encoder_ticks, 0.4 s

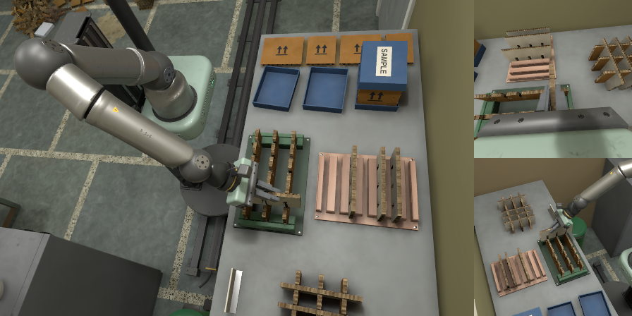R joints 105 35 61 125 -140 -10 -94, 437 -330 1007, 72 0 -69, 0 -100 0, 9. Torso joints 543. Camera 557 -599 1797, -26 41 -88, 96 17 -21
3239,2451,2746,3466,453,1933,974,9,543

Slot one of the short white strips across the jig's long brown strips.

3227,2540,2736,3477,437,2007,929,7,542
